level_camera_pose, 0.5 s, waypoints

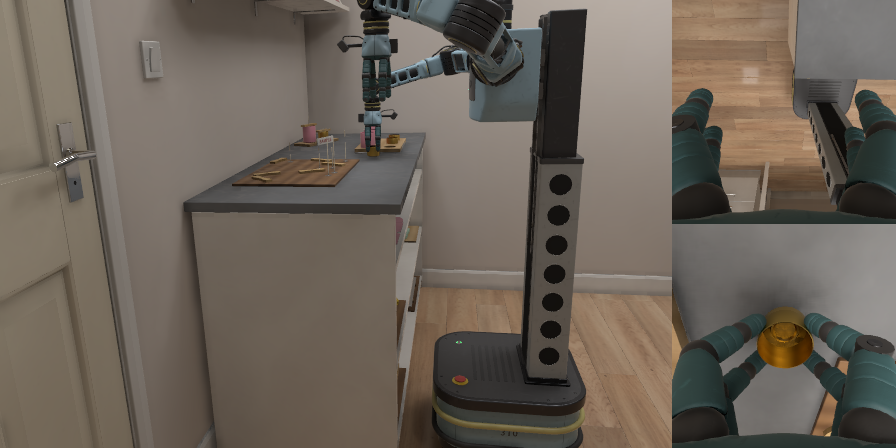R 128 308 2134, 0 100 0, -11 0 -99, 30, tips 18 -22 131, 19 24 131, -19 24 131, -19 -22 131. L 95 76 1389, 0 100 0, 19 0 98, 112, tips 19 66 131, 19 -66 131, -19 -66 131, -19 66 131. Base. Camera 1171, -1 27 96, 100 4 0
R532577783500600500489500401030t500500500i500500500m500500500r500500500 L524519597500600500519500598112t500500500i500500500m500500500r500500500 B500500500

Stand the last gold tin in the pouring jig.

R534554788500600500489500401015t500506498i500491498m500492498r500508498 B501500500
